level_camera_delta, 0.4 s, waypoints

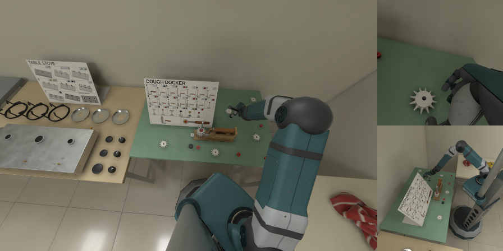R 308 733 495, -26 95 19, 59 0 81, 36, tips 15 12 112, 15 82 113, 6 44 74. Base. Head 50 62. Camera 763, 0 88 47, 100 0 0

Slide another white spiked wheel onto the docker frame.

R483521524500496500499t500500500i500500500m500500500 B500500500
